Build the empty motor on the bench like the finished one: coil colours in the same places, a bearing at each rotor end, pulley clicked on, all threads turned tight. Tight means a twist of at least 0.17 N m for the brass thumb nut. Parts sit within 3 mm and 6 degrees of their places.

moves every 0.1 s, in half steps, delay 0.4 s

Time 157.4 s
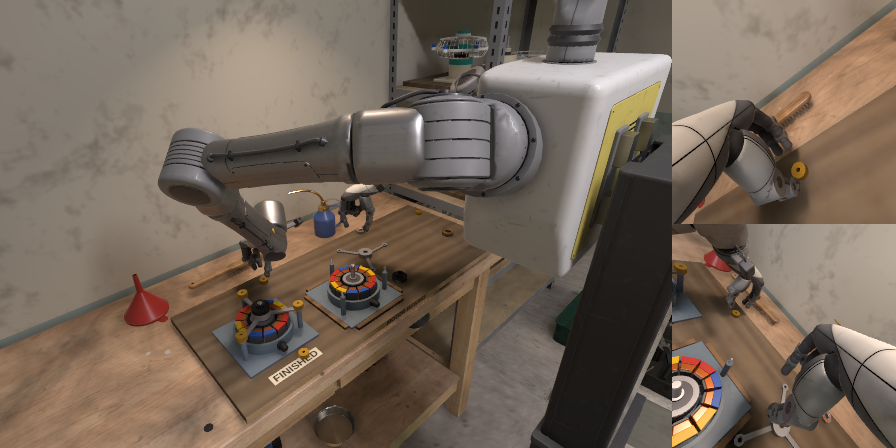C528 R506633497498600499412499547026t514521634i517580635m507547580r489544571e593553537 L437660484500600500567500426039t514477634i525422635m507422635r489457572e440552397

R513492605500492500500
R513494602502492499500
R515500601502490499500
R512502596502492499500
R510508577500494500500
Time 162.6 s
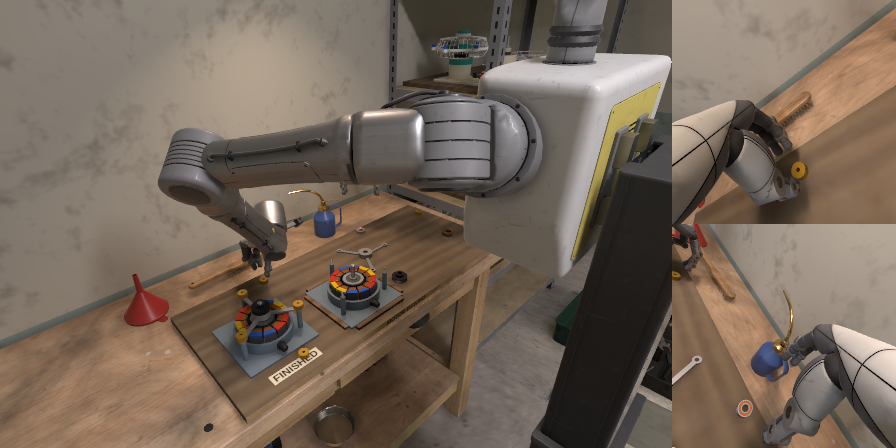C528 R512633552500600500405500531088t510499634i525603636m506605635r489544571e624567536 L437659484500600500567500426039t514477634i525422635m507422635r489457572e440552397

Rt502510500i500489500m500489500
Rt500501500i500499500m500499500
Rt500510499i500495499m500495499r500500498
Rt500499500i500497500m501498500r500499500
Rt500499500i500499500m500499500
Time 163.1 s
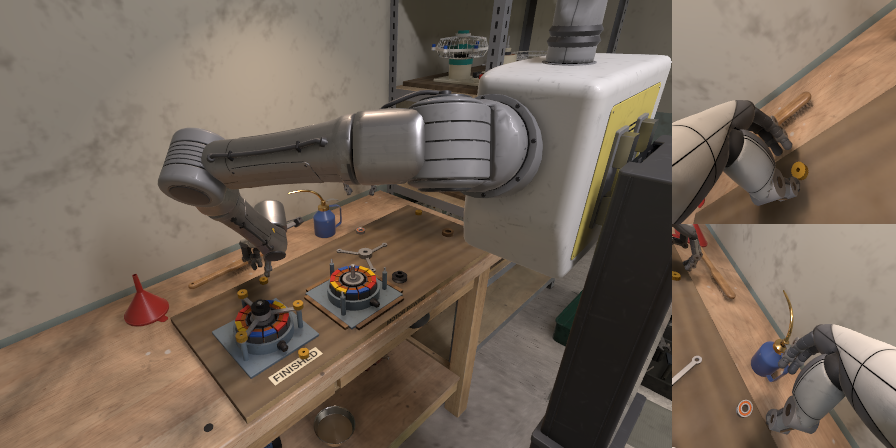C528 R512633552500600500405500531055t513516634i525587636m506588635r489544571e624567536 L437659484500600500567500426039t514477634i525422635m507422635r489457572e440552397

Rt500510498i500494499m500495499r500500499
Rt500499500i500499500m500499500r500501500
R501514497t500502500i500498500m500498500
R501536497t499495501i500502501r500500501
R499562498
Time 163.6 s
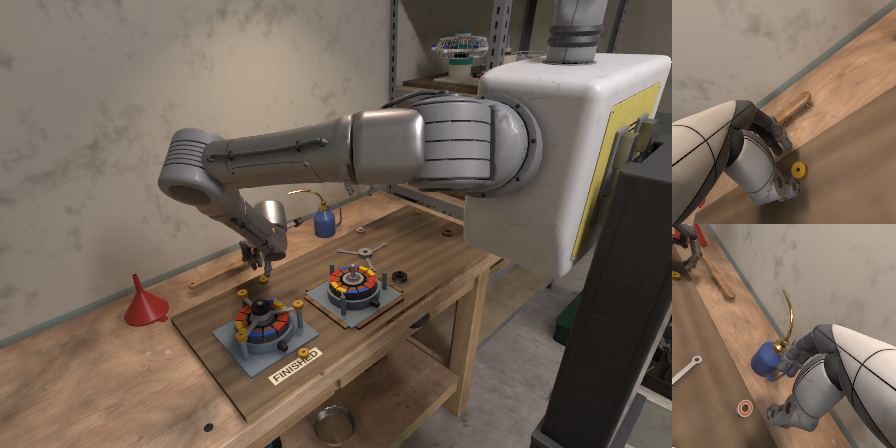C528 R512633552500600500405500531046t514520634i525582635m507583635r489543571e624567536 L437659484500600500567500426039t514477634i525422635m507422635r489457572e440552397

R499580498
R502590499500498500500
R501590497
R499584498
R501576497
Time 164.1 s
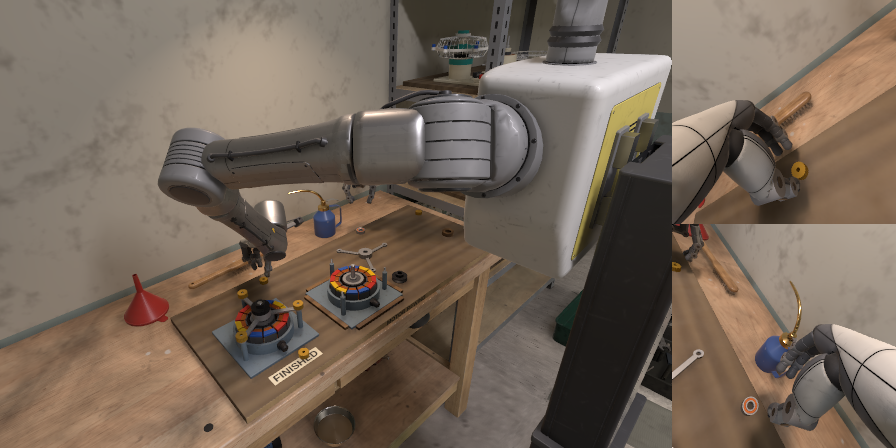C528 R512642552500600500405500531043t514521634i525580636m507580635r489543571e623572535 L437659484500600500567500426039t514477634i525422635m507422635r489457572e440552397

R501554497
R501534497
R501514497
hold
hold
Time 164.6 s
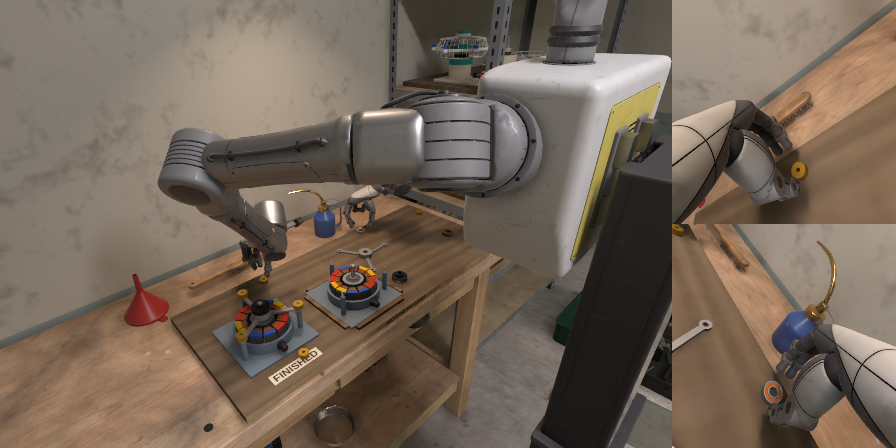C528 R511665553500600499405500530043t514521634i525580636m507580635r489543571e618585529 L437660484500600500567500426039t514477634i525422635m507422635r489457572e440552397

Rt500503500i500496499m500498500
Rt501505500i500494499m500496500
Ri500495500
Rt501504500i500496500m500496500
Rt501503500i500496500m500496500
Rt501503500i500496500m500496500
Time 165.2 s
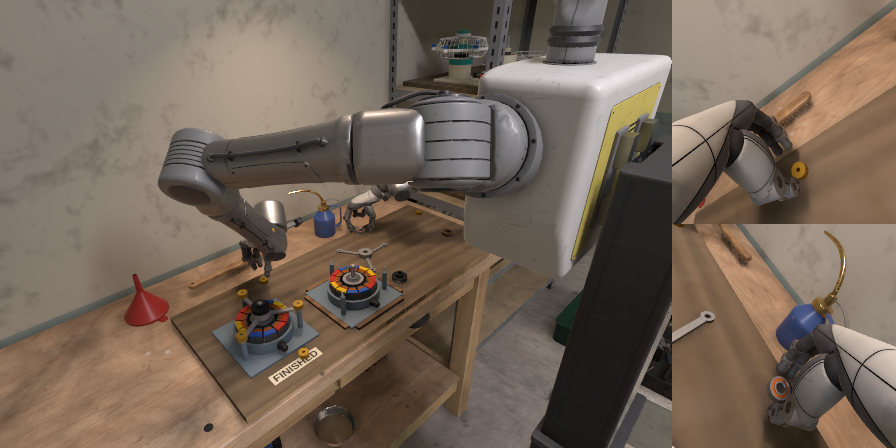C528 R511668553500600500405500530042t514521634i525579636m507580635r489543571e617588527 L437659484500600500567500426039t514477634i525422635m507422635r489457572e440552397

Rt501503500i500496500m500496500
Rt501504500i500496500m500496500
Rt500499500i500501500m500496500
Rt500503500i500498500m500499500
Rt502518495i499491497m500494497r500500498
